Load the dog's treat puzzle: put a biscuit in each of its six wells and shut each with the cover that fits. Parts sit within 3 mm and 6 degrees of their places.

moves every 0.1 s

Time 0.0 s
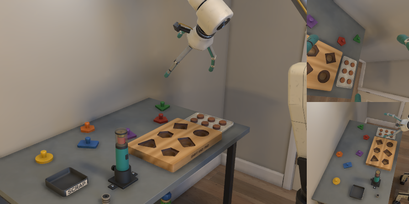C521 R534580553480563575572457555175t500404700i583548700m417548700e609501554

R500499498
R501500499t500506500i495497500m505497500
R502501499t500512500i490494500m510494500
Rt500512500i490494500m510494500
Rt500511500i491495500m509495500
Rt500511500i490495500m510495500
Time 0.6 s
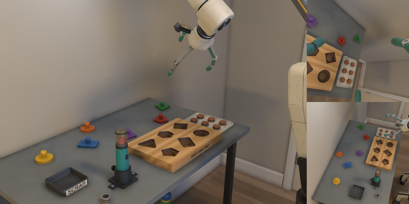C521 R534581553480563575572458555151t500418700i571541700m429541700e609501554

Rt500511500i491495500m509495500
Rt500511500i491495500m509495500
Rt500511500i491494500m509494500
Rt500511500i491494500m509494500
Rt500511500i490494500m510494500
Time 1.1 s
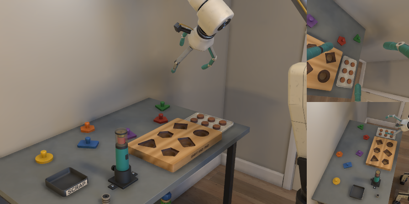C521 R534581553480563575572458555115t500437700i556532700m444532700e609501554

R500499498t500511500i490495500m510495500
R500498497t500511500i490495500m510495500
Rt500512500i490494500m510494500
Rt500512500i490494500m510494500
Rt500512500i490494500m510494500
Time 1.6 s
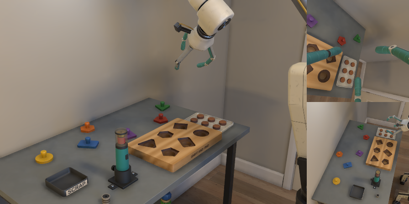C521 R534580552480563575572458555078t500457700i540523700m460523700e609501554

Rt500512500i489494500m511494500
Rt500512500i489494500m511494500
Rt500506500i489494500m511494500
Rt500506500i495497500m505497500
Rt500502499i498499499m502499499
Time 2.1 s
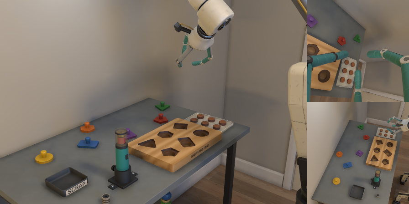C521 R534580552480563575572458555044t500472700i524514700m476514700e609501554

Rt500510498i490494497m510494497
R501501498499500500500t500501500i498499500m502499500
R503505499496500501500e501508514
R506510499493500503500t500496501e503515527
R509515500489501504500e506523540
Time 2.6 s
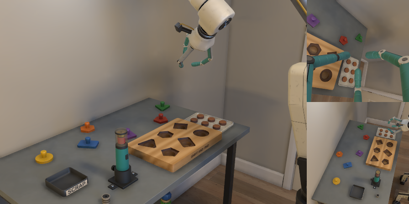C521 R535582552479565573573460556038t500475700i522513699m478513699e609503558

R513520501485501506500e509532550
R516523503482503507500e513541558
R519525506481504509500e518550563
R522526509480506509500e522558563
R524526512479508510500e529564562
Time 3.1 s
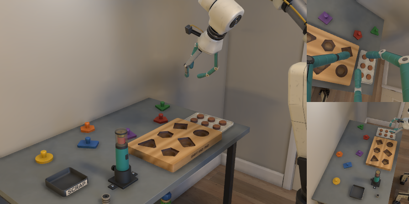C521 R541593553474579556578483560038t500474700i522513700m478513700e615520581

R526525514479511511500e534567557
R528525517481513511500e539569552
R529525519483514511500
R528523519485514509500e543562535
R527520518488513508500e541555526
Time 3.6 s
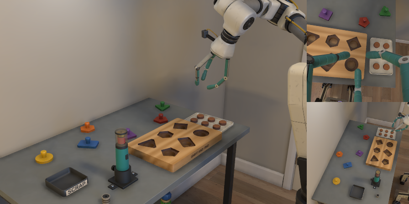C521 R552604560468587537588512546038t500474700i522513700m478513700e631546601

R524518515491512507500e536550520
R520515513493510505500e531537512
R515510508496508503500e524525509
R508505504498505502500
hold
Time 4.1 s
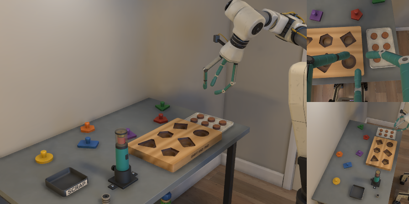C521 R560611565466588533592523532038t500474700i522513700m478513700e642561607

hold
hold
R501499499
R502499500 B500501501
R504499501 B501503502
R506499502500501500500 B501505503
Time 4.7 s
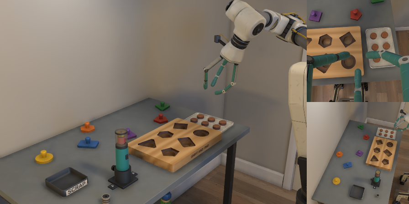C521 R561611565466588533592524532038t500474700i522513700m478513700e642561607

R508499503 B501506503
R511499505 B502507504
R514499507500501500500 B502509505
R515499509 B502510506
R517499509500502499500 B502512507
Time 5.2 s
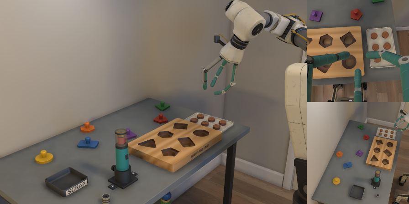C521 R560611565466588532592524532038t500474700i522513700m478513700e643562606

R519498510 B503513507
R521499511500502500500 B503514508
R522499512500502500500 B503514509
R524499513500503500500 B504515509
R525499514 B504516509
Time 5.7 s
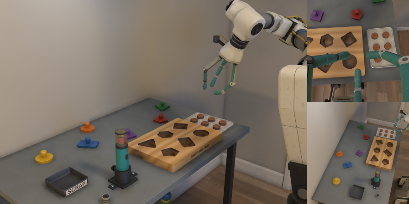C521 R560611565466588532592524532038t500474700i522513700m478513700e645564603

R525499514500503500500 B504516509
R526499514 B503517510
R527498514501503500500 B503517510
R526499515 B503517510
R526499514500503499500 B504516510
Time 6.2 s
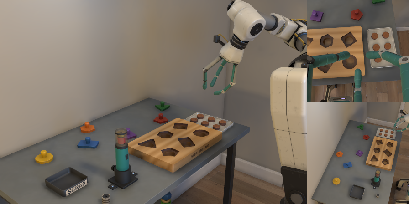C521 R560611564466588533592524532038t500474700i522513700m478513700e649566597

R526499514 B504516510
R525499514500503500500 B504516509
R524498514 B503516509
R523499513501502500500 B503515508
R522499512500502500500 B503514508
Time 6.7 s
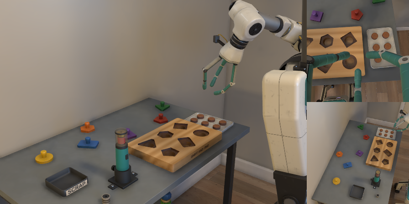C521 R560611565466588532592524532038t500474700i522513700m478513700e655568590

R521499511500502500500 B503513508
R519499510500502500500 B502512507
R517498509 B502510506
R515498508500502500500 B502509505
R513499507 B502508504
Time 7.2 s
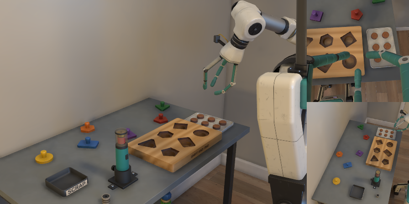C521 R560611565466588532592524532038t500474700i522513700m478513700e660570582

R510499505 B502506504
R508499502 B501504503
R505499502 B501503502
R504499501
hold
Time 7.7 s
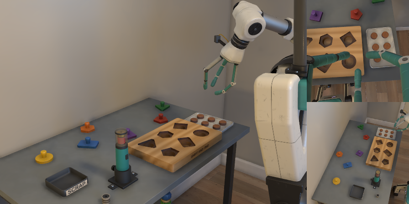C521 R560611565466588532592524532038t500474700i522513700m478513700e662570579

hold
hold
hold
R505500510498500498500
R511503523496501496500
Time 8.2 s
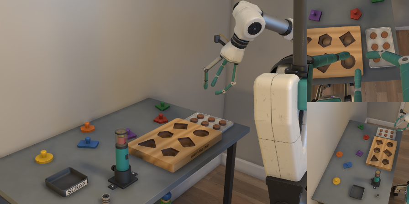C521 R561611567467589531592523532038t500474700i522513700m478513700e663571578

R518513537492502492500
R520525543490502490500
R517540541487502487500
R514551535486502486500
R509559525486502486500
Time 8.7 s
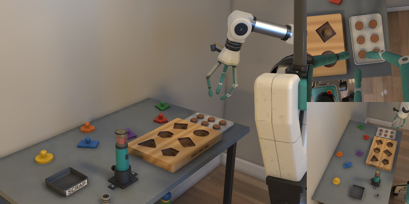C521 R569626582483597515596512526038t500474700i522513700m478513700e669573575

R505562517487502486500
R503558510489502488500
R501551506491502490500
R500539502494502493500
R500528500497501496500
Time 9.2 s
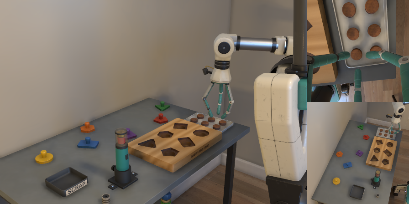C521 R572649586499600501597501522038t500474700i522513700m478513700e662577579

R500515499
hold
R500501498500500500500
hold
hold
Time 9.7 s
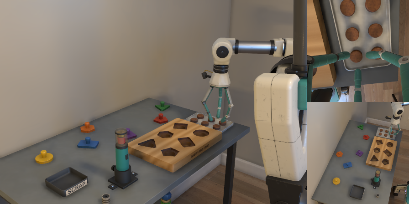C521 R571652586500600500598500522038t500474700i522513700m478513700e661577579

hold
R500507496
R500515493
R500521493
R500519496
R500513498
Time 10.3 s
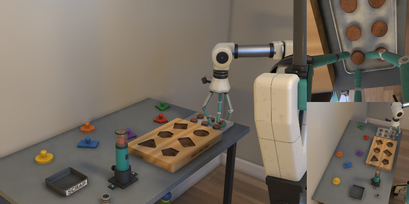C521 R571658584500600500597500522038t500474700i522513700m478513700e660578579

hold
hold
hold
hold
Rt500505500i496497500m504497500
hold
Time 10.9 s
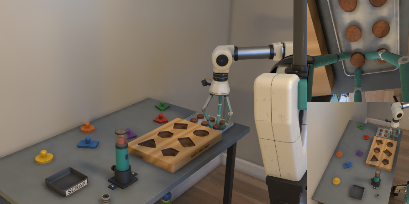C521 R571660584500600500598500522033t500477700i520512700m480512700e660579579

Rt500505500i496497500m504497500
Rt500505500i495498500m505498500
Rt500505500i495497500m505498500
Rt500501499i498499499m502499499
Rt500505498i493496497m507496497
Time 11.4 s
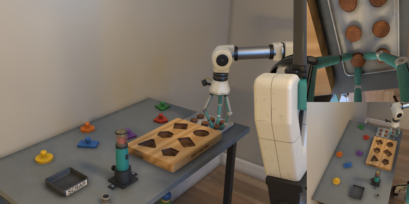C521 R571660584500600500598500522027t500480700i518510700m483510700e660579579

Rt500509496i488493495m512493495
Rt500512497i485491495m514492495
Rt500511497m514492495
R499492498
R498481498t500510497
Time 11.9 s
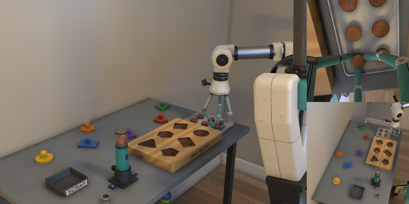C521 R571659584500600500598500522024t500482699i516510699m484510699e660579579

R490471492500499500500
R477467483500498500500e479497510
R462471474500497500500
R452481468500496499500
R448490465500496499500
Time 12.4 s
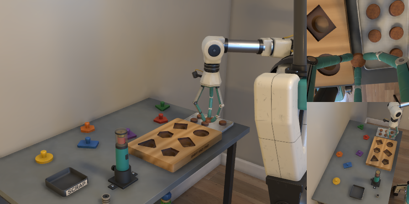C521 R559648576500600500597500526024t500482699i516510699m484510699e650578584

R446496463500496500500
R446497463500496500500
R446498462500496500500
R445499463500496500500e436505506
R445499463500496501500e436503502
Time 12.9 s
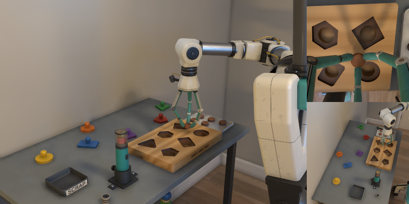C521 R536648561501600500595499531024t500482699i516510699m484510699e622582590

R446499463500496501500
R446499463500496501500
R446499463500496501500
R447499463500496501500
R451499465500496501500
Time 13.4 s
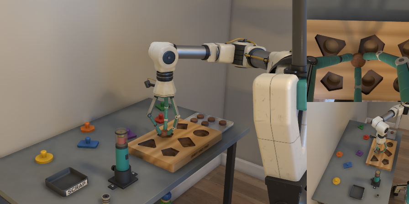C521 R513648546500600500593500537024t500482699i516510699m484510699e594583587

R456499470
R465502476500498501500
R476506483
R486507489
hold
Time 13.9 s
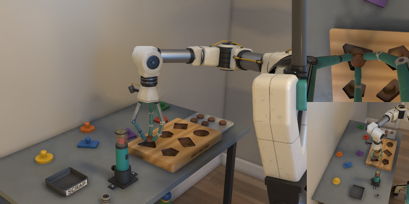C521 R501650538500600500592500539024t500482699i516510699m484510699e578585582

hold
R500500499
hold
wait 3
R500503498
R499507498
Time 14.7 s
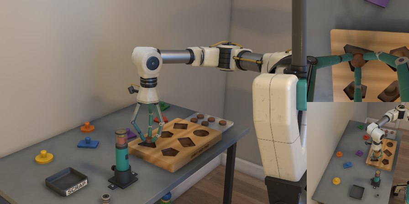C521 R500650538499600500592501539024t500482699i516510699m484510699e578585582

R499510498i486492495m514491495
R499509499
R500507499
R501506499
hold
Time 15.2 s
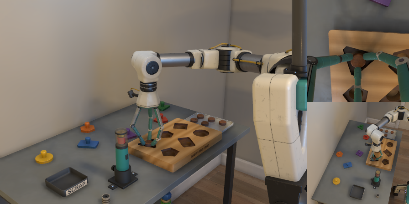C521 R500654538499600500592501539024t500482699i516510699m484509699e578587581

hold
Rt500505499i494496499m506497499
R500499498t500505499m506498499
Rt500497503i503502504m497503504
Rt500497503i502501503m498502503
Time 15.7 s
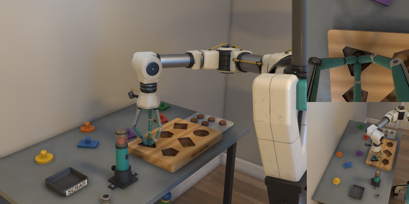C521 R500655538499600500592501539003t500491698i506503698m494503698e578587581

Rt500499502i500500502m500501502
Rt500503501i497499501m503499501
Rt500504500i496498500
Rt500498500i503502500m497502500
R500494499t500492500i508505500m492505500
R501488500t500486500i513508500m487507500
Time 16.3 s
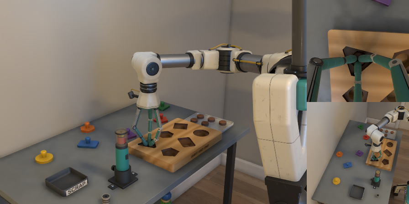C521 R500655537499600500592501539008t500489699i509505700m491505699e578587581

R509484510t500485500i514508500m486508500
R520483524500501500500
R532487540500502500500t500496500
R540492550500503500500
R543497554500504500500
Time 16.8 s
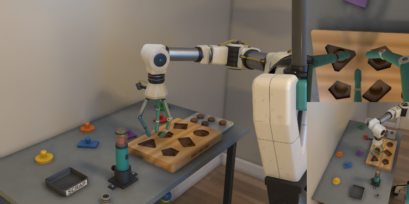C521 R509649549499600500593501537039t500474699i522513700m477513699e590585586

R544499555500504499500
R544499555501504499500
R544499555501503499500
R545499555501504500500
R545499556
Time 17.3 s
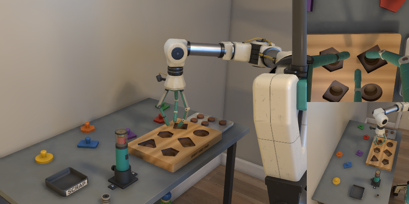C521 R527650573499600500595501532039t500474699i523513700m477513699e615583590

R544498556500504500500e551492498
R543498555500503499500
R540498551501503499500
R536499544501503499500
R528502533
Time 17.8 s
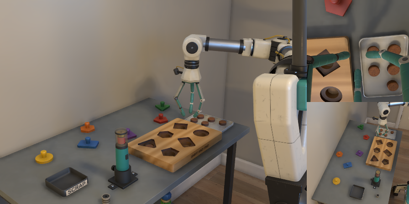C521 R545650596500600500596500528039t500474699i523513700m477513699e634581588

R519506522
R510506512
R504504505
hold
hold
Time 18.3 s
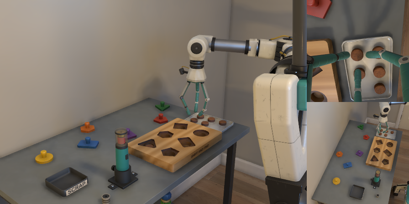C521 R550652602500600500596500527039t500474699i523513700m477513699e638581588

hold
R500507498
R500516498
R500521498
R500520498
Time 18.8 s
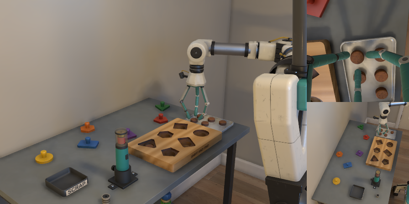C521 R550657602500600500596500527039t500474699i523513700m477513699e638582587

R500512498
hold
hold
R500499499
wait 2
Rt500505500i495498500m504498500
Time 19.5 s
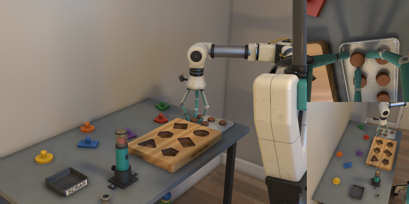C521 R550660602500600500596500527039t500474699i522513700m477513699e638583587

hold
Rt500505500i495497500m504498500
Rt500505500i496497500m504497500
Rt500505500i496497500m504497500
Rt500499500i500499500m504497500
Rt500504499i495497498m504498499
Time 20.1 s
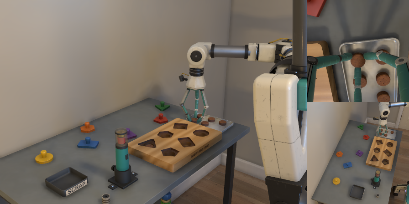C521 R550660602500600500596500527028t500479700i518510700m483510700e638583587

Rt500508497i489494496m509495496
Rt500510497
Ri490493496
R500492498t500507498m509495497
R499480497
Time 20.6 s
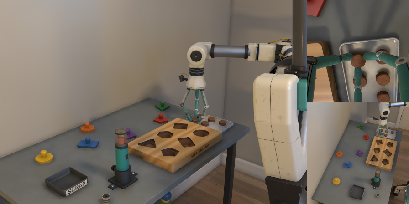C521 R550659602500600500596500527025t500482699i516510699m483510699e638583587

R495470487500499501500
R490466472500498500500
R484472456500497500500
R480481445500496500500e481496504
R478490440500496500500
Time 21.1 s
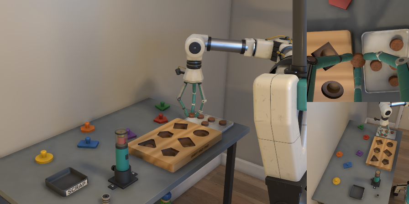C521 R544648587500600500595500530025t500482699i516510699m483510699e634581588

R477495438500496500500
R477498437499496499500
R477498437499495500500
R477499436499495500500
R478499437500495500500
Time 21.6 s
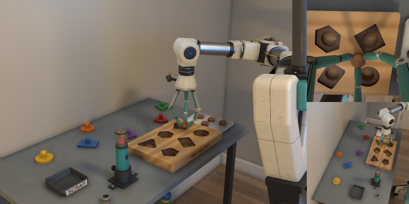C521 R534648562500600500593500536025t500482699i516510699m483510699e620582590

R478499437500496500500
R477499437499496500500e452503496
R477499437499496500500
R477498438499496500500
R479499442499496500500
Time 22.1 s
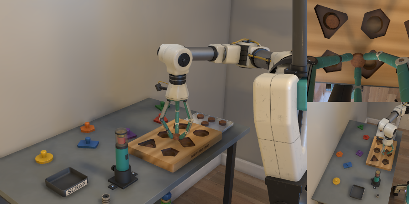C521 R525648536500600500591500542025t500482699i516510699m483510699e598584588

R482500449499497500500
R486502459500497500500
R491506471
R495507482
R498505491
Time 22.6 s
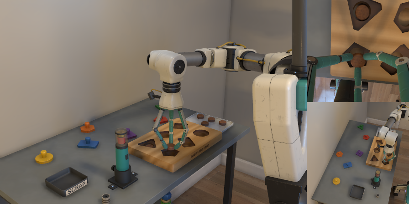C521 R520650522500600500589500545025t500482699i516510699m483510699e583586584

hold
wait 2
R499503499
R497508499
R497511499
R499510499
